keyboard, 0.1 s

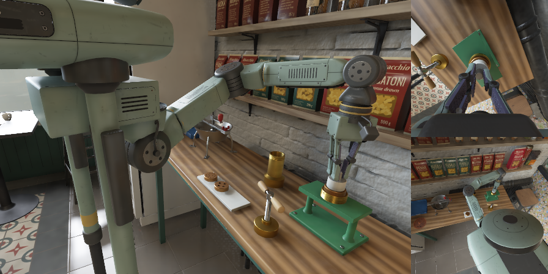R 347 273 522, -1 100 0, 100 1 -8, 15. Base. Camera 451, 1 34 94, 100 -2 0

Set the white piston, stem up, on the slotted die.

> z17
